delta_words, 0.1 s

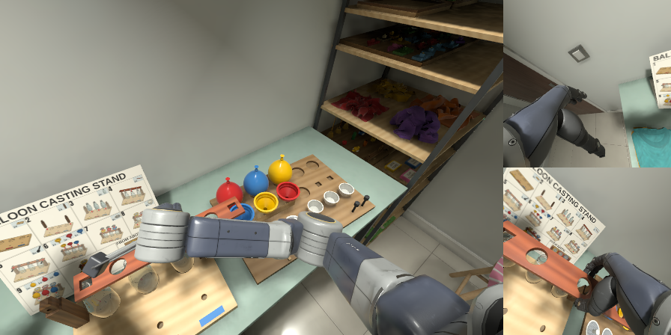R -199 491 254, -1 100 4, -53 -4 85, 50, tips 15 13 124, 23 78 125, 6 78 125, -10 43 56, -22 42 51. L -692 302 -45, 0 100 0, 87 0 -49, 96, tips 15 12 123, 21 -106 124, 4 -106 125, -13 -107 122, -28 -104 102. Base. Camera 1547, 0 70 71, 100 0 0

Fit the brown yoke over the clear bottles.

R left 50 down 3 near 9 tipnear 2 close 14t503536491i499481496m499483494r500500500l501499501 L right 0 B500500500
